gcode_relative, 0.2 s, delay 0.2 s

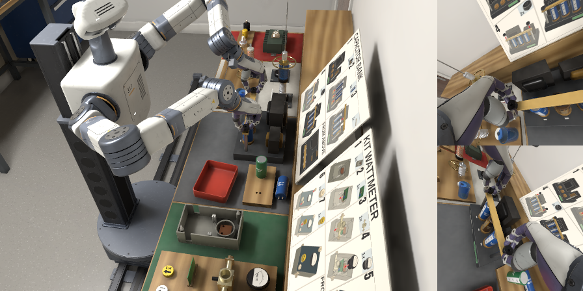R 523 -82 144, 0 -1 -100, 69 72 -1, 16, tips 16 30 124, 24 60 125, 6 61 125, -10 41 57, -21 41 52. L 524 121 144, 0 -1 -100, -94 -34 0, 16, tips 14 -29 124, 24 -59 126, 6 -60 125, -10 -41 58, -21 -40 53. Base. Camera 673 -1025 986, -18 70 -69, 98 19 -7

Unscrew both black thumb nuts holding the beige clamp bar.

T1 G91 G1 X0.0 Y-0.3 Z0.2 A-0.1 B0.3 C20.3 S0.6
T2 G91 G1 X-0.1 Y0.2 Z-0.3 A-0.2 B0.2 C19.6 S0.6
T2 M100 (thumb) 0.9 -1.4 0.6
